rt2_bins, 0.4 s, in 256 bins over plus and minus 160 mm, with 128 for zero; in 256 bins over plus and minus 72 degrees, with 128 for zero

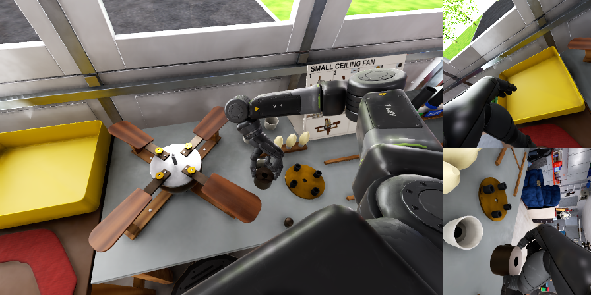R 264 -300 110, -48 35 -81, -59 -80 0, 33, tips 15 12 124, 14 76 125, 7 45 63, -10 42 56, -22 42 51. L 447 351 325, 0 0 -100, -100 0 0, 96, tips 15 12 123, 21 -106 124, 4 -106 125, -13 -107 122, -28 -104 102. Base. Head -28 52. Camera 60 -35 644, 54 -29 -79, -47 -88 0

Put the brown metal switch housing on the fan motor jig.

0 155 116 134 128 128 183 207 128 128 128 128 128 128 128 128 128 128 128 128 128 128 128 128 128 128 128 128 128 0 128 128 128 128 128 128 128 128 128 128 128 128 128 128 128 128 128 128 128 128
